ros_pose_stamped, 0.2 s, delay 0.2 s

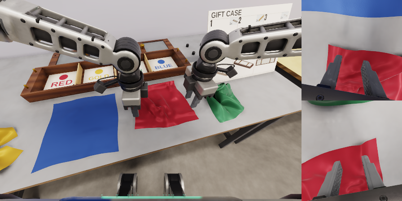R 395 -154 58, 0 0 -100, -97 -25 0, 36. L 356 53 58, -1 0 -100, 100 3 -1, 35. Base. Head 0 52. Camera 115 0 414, 61 0 -79, 0 -100 0
right_pose: {position: {x: 0.3946, y: -0.1538, z: 0.0581}, orientation: {x: 0.791, y: -0.611, z: -0.001, w: 0.002}}
right_gripper: {position: 0.0359}
left_pose: {position: {x: 0.3556, y: 0.0534, z: 0.0577}, orientation: {x: -0.695, y: -0.719, z: 0.005, w: 0.003}}
left_gripper: {position: 0.0355}
base: {forward: 0.0000, left: 0.0000, turn_left: 0.000}
head: {pan: 0.000, tilt: 0.908}

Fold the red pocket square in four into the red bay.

right_pose: {position: {x: 0.3638, y: -0.1637, z: 0.0548}, orientation: {x: 0.791, y: -0.611, z: 0.001, w: 0.000}}
left_pose: {position: {x: 0.3280, y: 0.0434, z: 0.0547}, orientation: {x: -0.669, y: -0.743, z: -0.003, w: 0.000}}
head: {pan: 0.003, tilt: 0.908}
